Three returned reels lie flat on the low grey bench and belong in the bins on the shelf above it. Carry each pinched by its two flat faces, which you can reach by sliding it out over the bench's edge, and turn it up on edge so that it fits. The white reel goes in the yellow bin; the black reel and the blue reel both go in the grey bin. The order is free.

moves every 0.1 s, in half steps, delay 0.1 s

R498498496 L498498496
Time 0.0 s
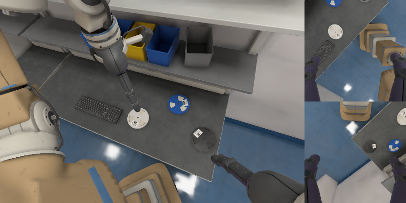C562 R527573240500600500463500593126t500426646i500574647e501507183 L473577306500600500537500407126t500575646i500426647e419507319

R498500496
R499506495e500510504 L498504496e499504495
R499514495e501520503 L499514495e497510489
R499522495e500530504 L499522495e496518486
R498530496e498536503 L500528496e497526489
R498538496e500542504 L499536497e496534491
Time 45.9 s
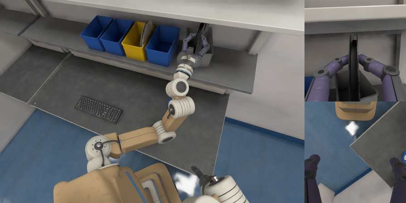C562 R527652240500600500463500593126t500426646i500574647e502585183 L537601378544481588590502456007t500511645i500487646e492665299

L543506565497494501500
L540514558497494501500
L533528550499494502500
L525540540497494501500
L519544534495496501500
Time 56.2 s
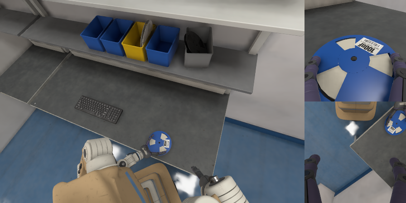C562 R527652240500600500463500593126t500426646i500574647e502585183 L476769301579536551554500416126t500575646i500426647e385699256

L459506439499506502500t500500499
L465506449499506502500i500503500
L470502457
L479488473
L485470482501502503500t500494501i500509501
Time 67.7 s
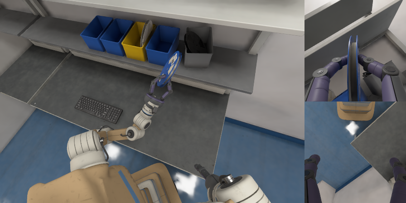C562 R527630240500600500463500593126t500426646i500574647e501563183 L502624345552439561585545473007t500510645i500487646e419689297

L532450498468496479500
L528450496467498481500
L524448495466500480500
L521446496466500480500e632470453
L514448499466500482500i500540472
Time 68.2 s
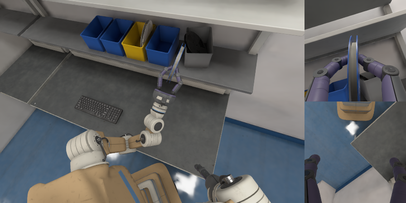C562 R527630240500600500463500593126t500426646i500574647e501563183 L509614346540450577592521466007t500510645i500487646e446690287

L509450501465502484500
L505450503464502486500e622422458
L504456500468504491500e600422480
Le556450496
hold
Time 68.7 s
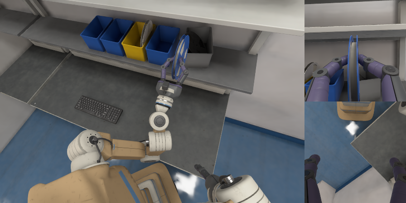C562 R527630240500600500463500593126t500426646i500574647e501563183 L512602347537473589592496461007t500510645i500487646e478671276

L497496498
L497494498499500497500
hold
hold
hold
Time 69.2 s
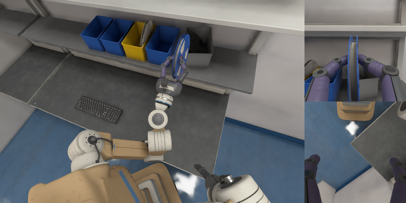C562 R527630240500600500463500593126t500426646i500574647e501564183 L512602347537474589592495461007t500510645i500487646e479671276

hold
L496496495
hold
L499494495
hold
hold
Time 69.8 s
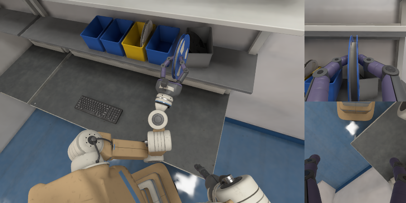C562 R527630240500600500463500593126t500426646i500574647e501564183 L512601347536474589592495461007t500510645i500487646e479671276

L505494524497500501500
L512490551495500501500
L516488567493500500500
L519490567494500499500
L521490570494498499500t500475486i500541471
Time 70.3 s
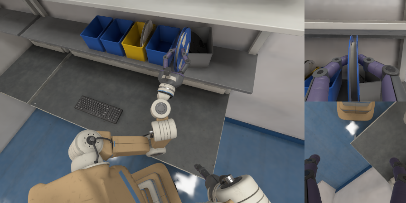C562 R527630240500600500463500593126t500426646i500574647e501564183 L515601358536478590592494461007t500510645i500487645e481668282

L525492573493498500500
L530492576495498501500
L532494577497496501500
L536496577498492499500
L540500574498490499500
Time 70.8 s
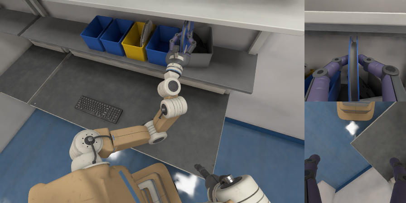C562 R527630240500600500463500593126t500426646i500574647e501563183 L524600380532483593594492466007t500511645i500487645e483660298

L538506566499488502500
L533514561499486502500
L527528553500488500500
L520540544497490501500
L515548537495494501500e496490514
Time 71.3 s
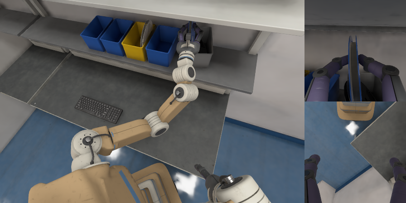C562 R527630240500600500463500593126t500426646i500574647e501563183 L532607396522485596597492477007t500511645i500487645e485653303

L511546532492498502500
L505546526488500505500
R498498496 L501546519487500506500
L498546511488500505500
L498544503491500504500
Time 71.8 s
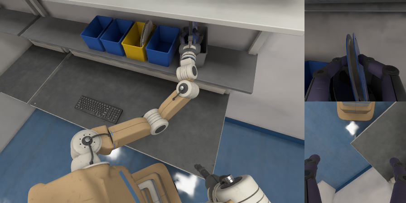C562 R527630240500600500463500593126t500426646i500574647e501563183 L534618403521493598597492478007t500511645i500487645e484652305

L498536499492500505500
L498530499
L497528498495500504500
L497524498
L497512498
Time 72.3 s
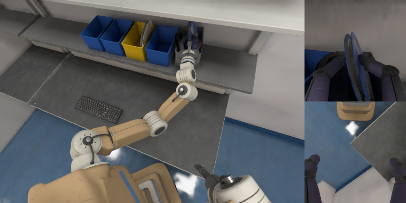C562 R527630240500600500463500593126t500426646i500574647e501563183 L534628404522499598597492479007t500511645i500487645e483656304

hold
L499496495499500502500
hold
hold
L512494495503500506500
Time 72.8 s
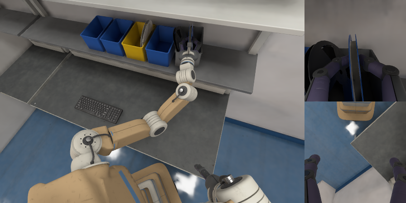C562 R527630240500600500463500593126t500426646i500574647e501563183 L534629404521500598597493479007t500511645i500488645e483656304

L526492492504500514500t500473485i500539473
L541492489505500519500
L549490487506500525500
L543492486507502527500
L529494487507504527500
